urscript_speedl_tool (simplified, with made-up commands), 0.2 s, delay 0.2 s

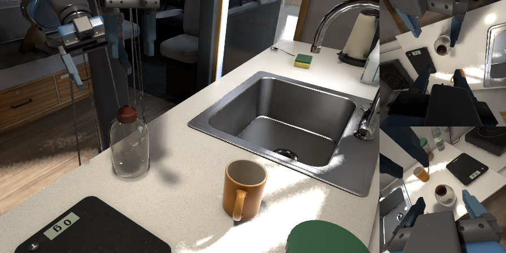R -170 254 582, 48 61 -62, -86 18 -49, 94. L -101 185 545, 0 99 -15, 87 7 49, 58. Camera 1383, 2 54 84, 100 -4 0

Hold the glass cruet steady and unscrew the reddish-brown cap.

right: speedl(in_tool([0.001, -0.020, -0.021, 0.00, 0.21, -0.43]), a=5)
right: rq_move(0)
left: speedl(in_tool([0.006, -0.023, -0.002, 0.01, -0.04, 0.49]), a=5)
left: rq_move(98)
